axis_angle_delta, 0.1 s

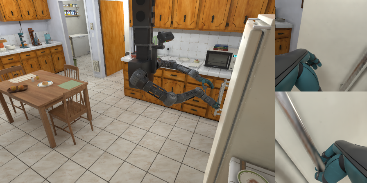R 729 68 1020, 71 42 -57, 52 -86 1, 5, tips 17 36 124, 24 52 124, 4 61 126, -13 61 122. L 622 267 1092, 47 -61 -64, -80 -60 -2, 89, tips 15 5 125, 21 -99 125, 4 -99 125, -12 -99 122. Base. Camera 570 -1420 1824, -36 81 -45, 91 40 0

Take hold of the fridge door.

right position: -4.0 -0.5 0.1; rotation: 0.18 0.08 0.98 5.1; gripper: 0.0; thumb: 0.2 2.8 -1.4; index: -0.4 -1.5 -0.7; middle: 0.1 -1.2 -0.6; ring: 0.1 -0.5 -0.2
left position: -0.3 -0.1 -0.2; rotation: -0.18 0.98 0.12 0.2; gripper: 8.9; thumb: 0.0 0.0 0.0; index: 0.0 0.0 0.0; middle: 0.0 0.0 0.0; ring: 0.0 0.0 0.0
base: -0.1 0.0 0.0
